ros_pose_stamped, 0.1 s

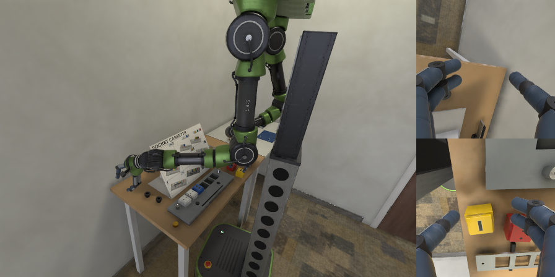R 112 -126 879, 4 -1 -100, 99 -12 4, 66, tips 0 -43 146, 12 40 146, -12 40 146. L 520 355 962, 48 14 -86, 87 -1 48, 62, tips 0 40 145, 12 -39 146, -12 -39 147. Base. Camera -80 851 1568, 34 -82 -46, -91 -41 6
right_pose: {position: {x: 0.1120, y: -0.1261, z: 0.8789}, orientation: {x: 0.748, y: 0.663, z: 0.011, w: 0.017}}
right_gripper: {position: 0.0659}
right_thumb: {thumb_x: 0.0000, thumb_y: -0.0426, thumb_z: 0.1456}
right_index: {index_x: 0.0115, index_y: 0.0403, index_z: 0.1461}
right_middle: {middle_x: -0.0115, middle_y: 0.0404, middle_z: 0.1461}
left_pose: {position: {x: 0.5198, y: 0.3545, z: 0.9623}, orientation: {x: 0.675, y: 0.690, z: 0.227, w: 0.127}}
left_gripper: {position: 0.0617}
left_thumb: {thumb_x: 0.0000, thumb_y: 0.0398, thumb_z: 0.1451}
left_index: {index_x: 0.0115, index_y: -0.0392, index_z: 0.1464}
left_middle: {middle_x: -0.0115, middle_y: -0.0388, middle_z: 0.1468}
base: {forward: 0.0000, left: 0.0000, turn_left: 0.000}

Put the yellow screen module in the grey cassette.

right_pose: {position: {x: 0.0910, y: -0.1591, z: 0.8777}, orientation: {x: 0.745, y: 0.667, z: 0.010, w: 0.010}}
right_gripper: {position: 0.0662}
right_thumb: {thumb_x: 0.0000, thumb_y: -0.0427, thumb_z: 0.1455}
right_index: {index_x: 0.0115, index_y: 0.0407, index_z: 0.1461}
right_middle: {middle_x: -0.0115, middle_y: 0.0408, middle_z: 0.1461}
left_pose: {position: {x: 0.5198, y: 0.3548, z: 0.9621}, orientation: {x: 0.675, y: 0.691, z: 0.227, w: 0.126}}
left_gripper: {position: 0.0619}
left_thumb: {thumb_x: 0.0000, thumb_y: 0.0401, thumb_z: 0.1451}
left_index: {index_x: 0.0115, index_y: -0.0397, index_z: 0.1463}
left_middle: {middle_x: -0.0115, middle_y: -0.0396, middle_z: 0.1467}
base: {forward: 0.0001, left: 0.0000, turn_left: 0.000}
